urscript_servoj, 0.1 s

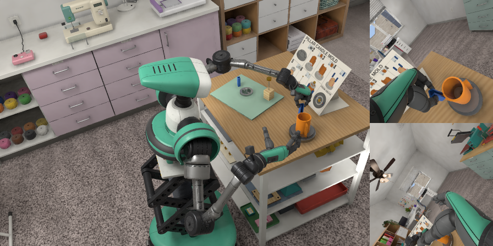R joints -14 42 79 137 -73 59 -99, 351 -363 455, 53 85 8, 85 -53 -4, 96, tips 15 -12 123, 21 106 124, 4 106 125, -13 107 122, -28 104 102. L joints 107 21 -97 73 69 -62 49, 673 36 164, 1 3 -100, -99 16 0, 7, tips 16 -30 124, 16 -59 126, 7 -45 63, -10 -43 56, -22 -42 51. Torso joints 202. Base. Camera -90 -1180 1369, 9 74 -67, 96 -24 -14
servoj([-0.2371, 0.7249, 1.3747, 2.3907, -1.2742, 1.0308, -1.7243]) # right
rq_move(0) # right
set_thumb([0.015, -0.012, 0.123]) # right
set_index([0.021, 0.106, 0.124]) # right
set_middle([0.004, 0.106, 0.125]) # right
set_ring([-0.013, 0.107, 0.122]) # right
set_little([-0.028, 0.104, 0.102]) # right
servoj([1.8666, 0.3690, -1.6853, 1.2687, 1.2048, -1.0889, 0.8528]) # left
rq_move(238) # left
set_thumb([0.016, -0.030, 0.124]) # left
set_index([0.016, -0.059, 0.126]) # left
set_middle([0.007, -0.045, 0.063]) # left
set_ring([-0.010, -0.043, 0.056]) # left
set_little([-0.022, -0.042, 0.051]) # left
set_torso([0.202])
set_base([0.000, 0.000, 0.0000])

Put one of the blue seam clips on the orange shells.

servoj([1.8574, 0.3706, -1.6885, 1.2724, 1.1950, -1.0820, 0.8597]) # left
rq_move(255) # left
set_thumb([0.018, -0.047, 0.119]) # left
set_index([0.019, -0.043, 0.120]) # left
set_middle([0.006, -0.045, 0.063]) # left
set_ring([-0.011, -0.043, 0.056]) # left
set_base([0.000, 0.000, 0.0002])
